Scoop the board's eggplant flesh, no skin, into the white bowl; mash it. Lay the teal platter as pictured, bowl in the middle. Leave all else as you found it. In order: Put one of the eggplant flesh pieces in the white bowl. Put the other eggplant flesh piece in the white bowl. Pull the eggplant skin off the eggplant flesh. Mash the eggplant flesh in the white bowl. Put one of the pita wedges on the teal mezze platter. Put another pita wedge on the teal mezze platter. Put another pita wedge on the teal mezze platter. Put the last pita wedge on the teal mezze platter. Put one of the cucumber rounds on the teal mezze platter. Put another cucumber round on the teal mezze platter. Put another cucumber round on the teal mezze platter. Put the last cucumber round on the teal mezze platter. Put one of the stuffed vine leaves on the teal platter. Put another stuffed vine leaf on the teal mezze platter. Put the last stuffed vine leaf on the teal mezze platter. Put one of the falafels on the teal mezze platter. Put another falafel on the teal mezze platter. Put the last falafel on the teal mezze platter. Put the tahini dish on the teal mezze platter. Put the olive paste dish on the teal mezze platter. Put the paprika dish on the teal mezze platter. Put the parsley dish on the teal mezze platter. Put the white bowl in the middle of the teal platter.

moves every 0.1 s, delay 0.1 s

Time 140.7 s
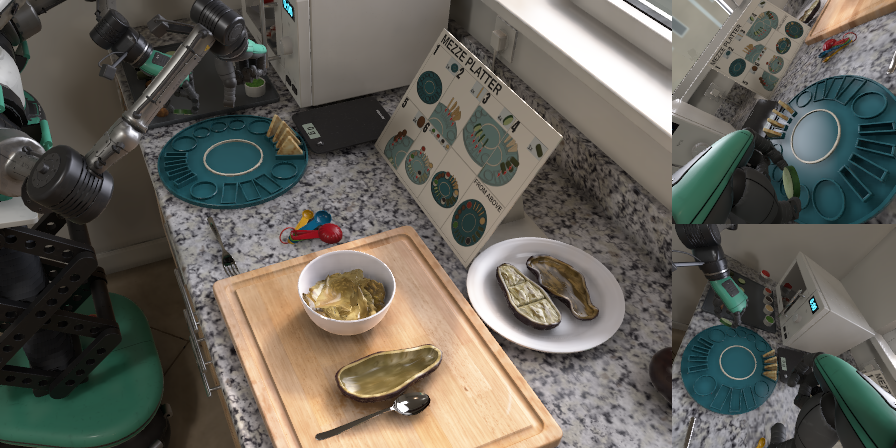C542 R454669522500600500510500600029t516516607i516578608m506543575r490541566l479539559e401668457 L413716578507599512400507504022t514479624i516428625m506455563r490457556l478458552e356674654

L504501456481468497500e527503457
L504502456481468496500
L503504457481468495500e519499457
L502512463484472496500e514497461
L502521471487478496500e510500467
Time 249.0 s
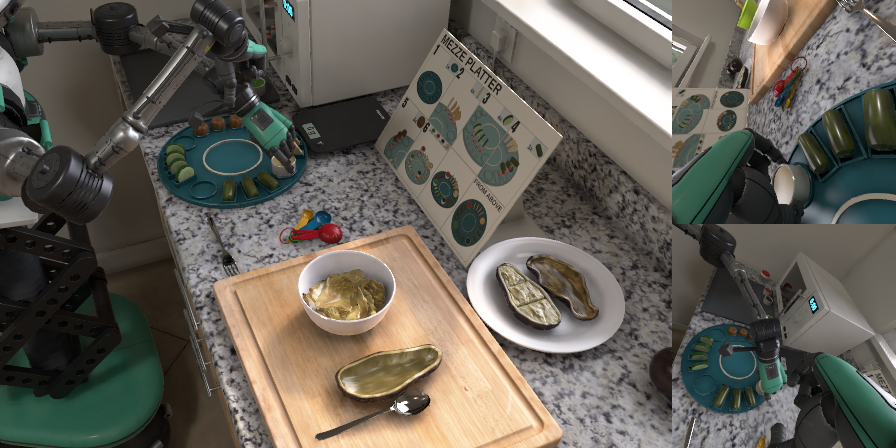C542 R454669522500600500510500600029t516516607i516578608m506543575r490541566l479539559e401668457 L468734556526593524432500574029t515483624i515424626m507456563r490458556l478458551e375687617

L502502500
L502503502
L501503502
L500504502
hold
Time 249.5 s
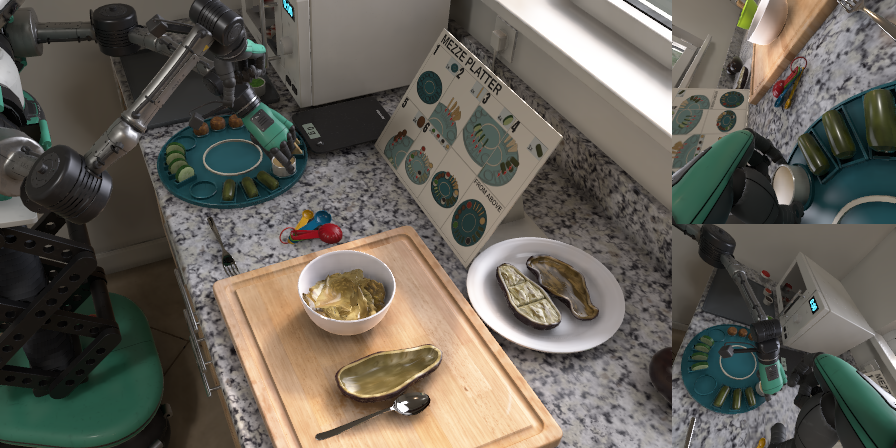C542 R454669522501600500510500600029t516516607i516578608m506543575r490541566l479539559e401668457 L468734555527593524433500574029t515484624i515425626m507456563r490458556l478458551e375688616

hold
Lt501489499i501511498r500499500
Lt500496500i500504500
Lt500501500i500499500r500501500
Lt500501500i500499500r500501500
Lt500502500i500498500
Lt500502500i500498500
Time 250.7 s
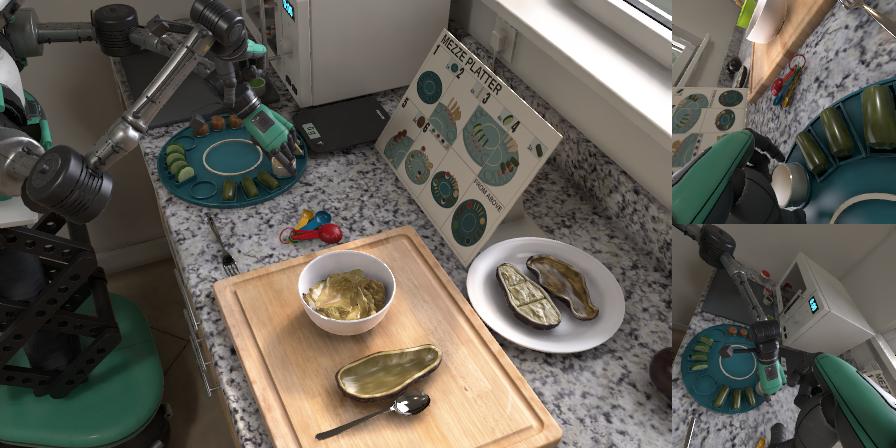C542 R454669522500600500510500600029t516516607i516578608m506543575r490541566l479539559e401668457 L468735556526593524432500574042t515492624i515414626m507456568r490460559l478460553e375688616

Lm500500504r500500502l501501504
Lr500500502l500500503
Lr500500502
L500497500m499500501r500500502l500500502
L500484500r500500502
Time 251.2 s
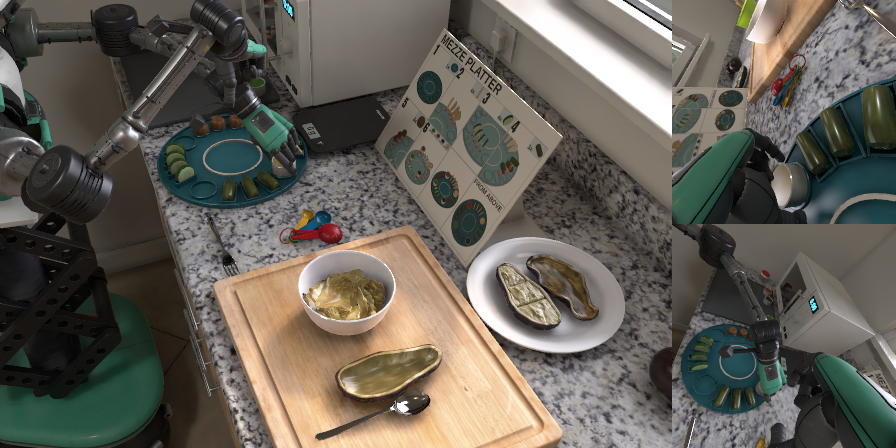C542 R454669522500600500510500600029t516516607i516578608m506543575r490541566l479539559e401668457 L468735556526593524432500574043t515493624i515414626m507456573r490460564l478461559e375688616

L498470503m500500501e500483503
L492466519500502500500r500500501
L485471538501503500500
L480480554500505500500
L477487561500505500500e478498561
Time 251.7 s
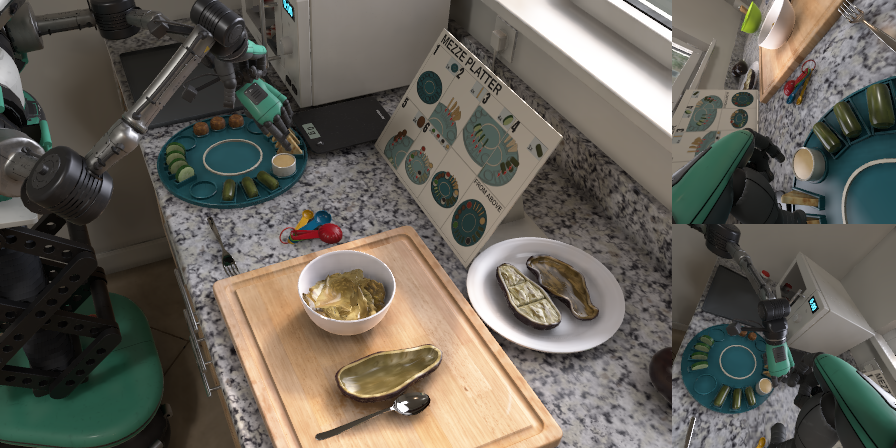C542 R454669521500600500510500600029t516516607i516578608m506543575r490541566l479539559e401668457 L463721568528593524435500576043t515493624i515414626m506456574r490460566l479461560e371682631

L475491564500506499500e473500560
L475492563501506500500e468501554
L475491563501506500500e466503548
L475491562500505500500e464504543
L475493563500505500500e461506540
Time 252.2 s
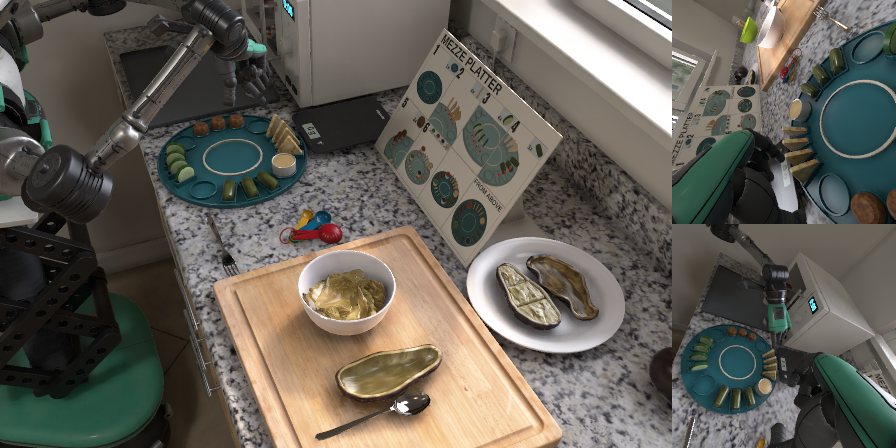C542 R454669522500600500510500600029t516516607i516578608m506543575r490541566l479539559e401668457 L451717597532592522443500582043t515493624i515414626m506456574r490460566l479461560e358682653

L476492564501506500500
L475493564501506500500
L475493563500506500500
L475494564500506500500e463504521
L475494564501506500500e463501518
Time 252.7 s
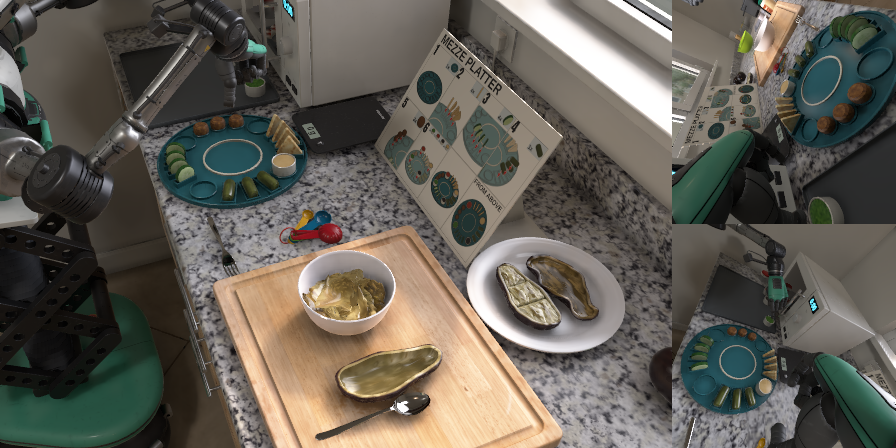C542 R454669522500600500510500600029t516516607i516578608m506543575r490541566l479539559e401669457 L437713628535592519451501587043t515493624i515414626m506456575r490460566l479461560e337686670

L475493564501505500500
L475494564501505500500
L476494564500506500500
L476496561500506500500
L481506548501504500500e484501504
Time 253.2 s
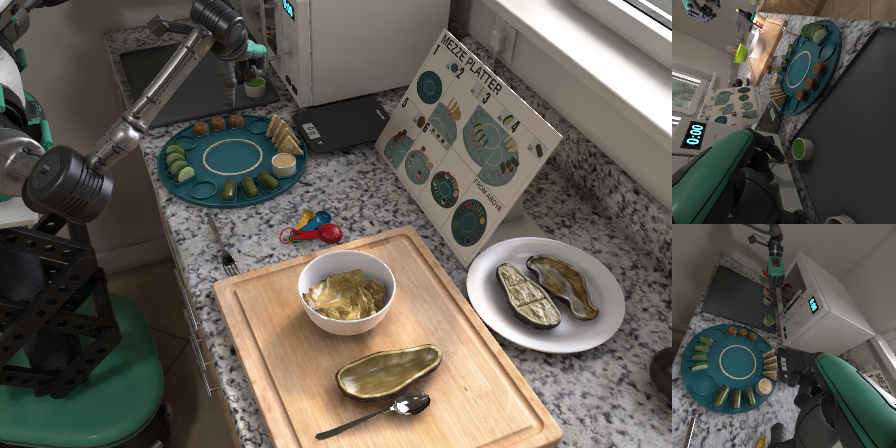C542 R454669522500600500510500600029t516516607i516578608m506543575r490541566l479539559e401669457 L424710660538591515460501592043t515493624i515414626m506456575r490460566l479461560e320687676

L488516531501502500500e488501503
L494515515
hold
hold
hold
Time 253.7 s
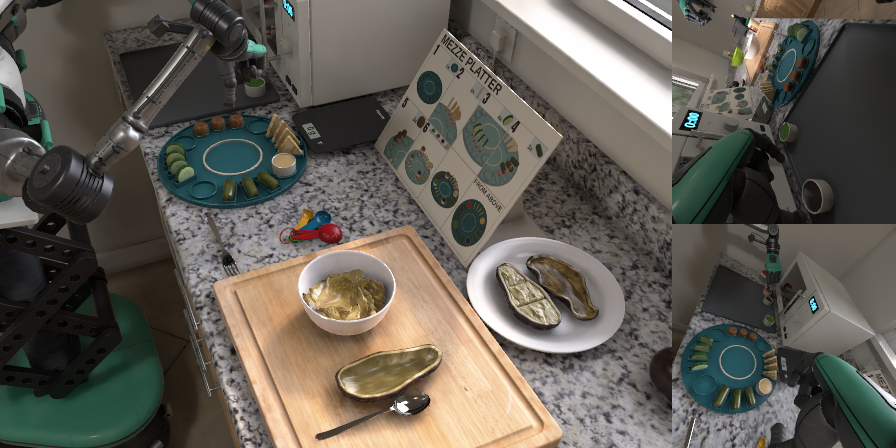C542 R454669522500600500510500600029t516516607i516578608m506543575r490541566l479539559e401669457 L419714671538591515463500593043t515493624i515414626m506456575r490460566l479461560e314688677

L505512503500500501500
L511524505499500502500
L515532506499500503500
L515531506
L512527505500500501500
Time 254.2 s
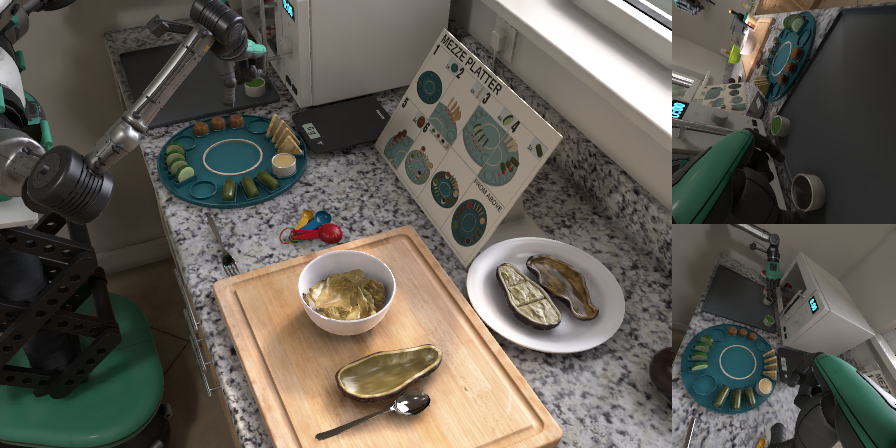C542 R454669522500600500510500600029t516516607i516578608m506543575r490541566l479539559e401669457 L423724673536592514463500593043t515493624i515414626m506456575r490460566l479461560e319691677

L509522504
L507519503
L506518502
L504511502
hold
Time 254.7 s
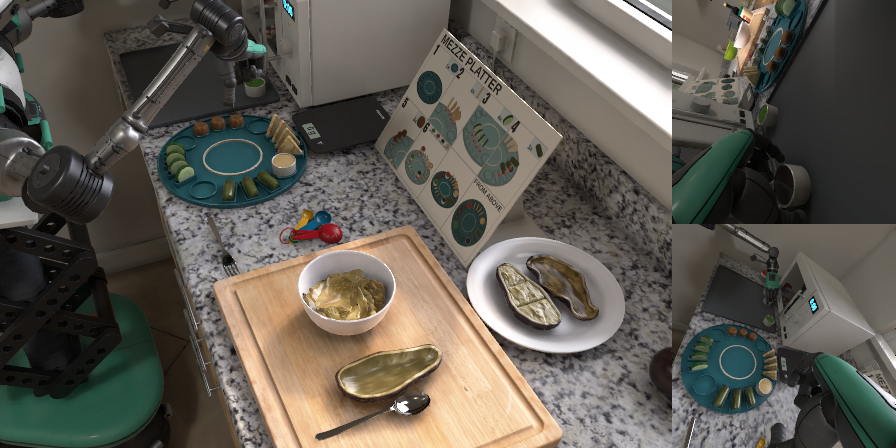C542 R454669522500600500510500600029t516516607i516578608m506543575r490541566l479539559e401669457 L427735675535593514463500593043t515493624i515414626m506456575r490460566l479461560e324695675

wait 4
L500499500
hold
hold
hold
Lt500495500i500503499
hold
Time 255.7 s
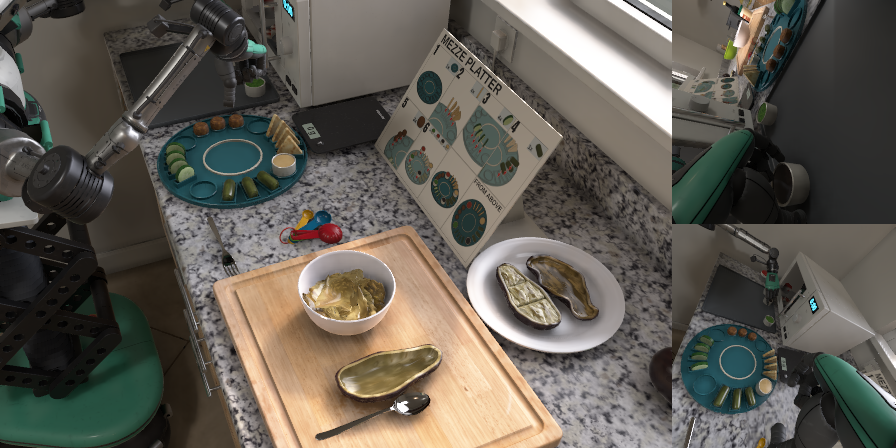C542 R454669522500600500510500600029t516516607i516578608m506543575r490541566l479539559e401669457 L428735675535593514463500593043t515493624i515414626m506456575r490460566l479461560e324695675

Lt500495500i500504500
Lt500496500i500506500
Lt500496500
Li500505500
Lt500497500i500505500
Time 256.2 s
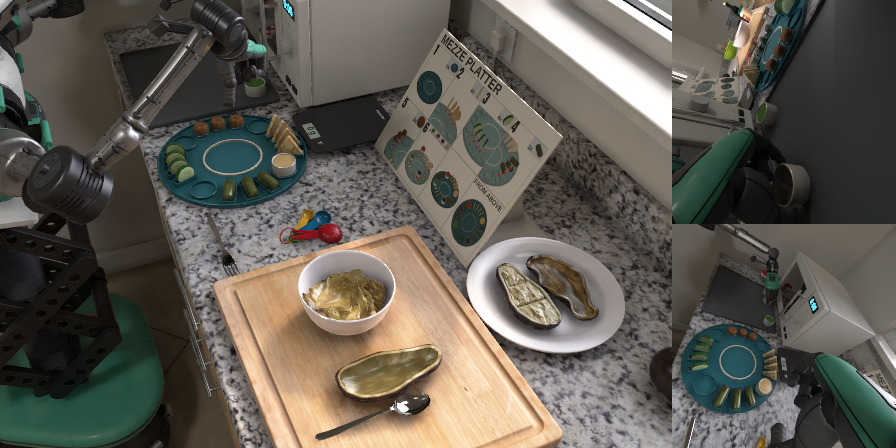C542 R454669522500600500510500600029t516516607i516578608m506543575r490541566l479539559e401669457 L428735675535593514463500593032t515486624i515421625m506456575r490460566l479461560e324695675

Lt500496500i501500500
Lt501498500i501502500
Lt501493499i501507499m500500498r500500499l500500498
Lt501488498i501514498m500500497r500500497l501500497
Lt501487498i501515498
Lt501486498i501515498m500500497r500500497l501499497
